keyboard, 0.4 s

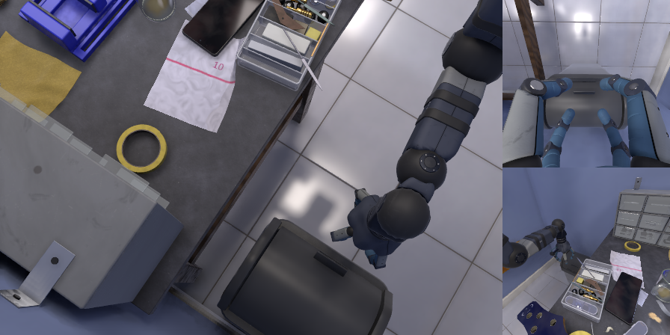R 212 967 95, 0 100 0, 21 0 -98, 63, tips 0 -40 147, 39 0 146, 0 39 146, -39 0 147. Camera 1561, 0 98 22, 100 0 0

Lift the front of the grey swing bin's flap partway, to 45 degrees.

> f16
